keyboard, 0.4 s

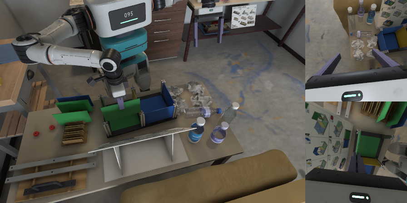R -139 620 461, 0 100 0, -32 0 95, 3. L 296 507 800, 12 90 -42, -96 0 -28, 128. Base. Camera 1616, 1 79 62, 100 -1 0

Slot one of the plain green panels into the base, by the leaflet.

R> f10 x3
